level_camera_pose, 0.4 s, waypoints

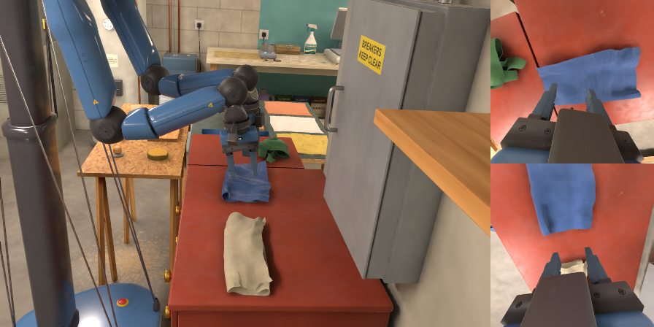R 27 501 1088, 18 98 1, 98 -18 7, 48. L 50 509 1287, 13 99 1, -38 6 -93, 57. Base. Camera 1530, 2 40 92, 100 -6 0
R507625522518598501598482507048 L512627572513599501462506407057 B500500500

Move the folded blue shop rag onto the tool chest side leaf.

R505623518523597502597477505041 L511628567513599501488502401057
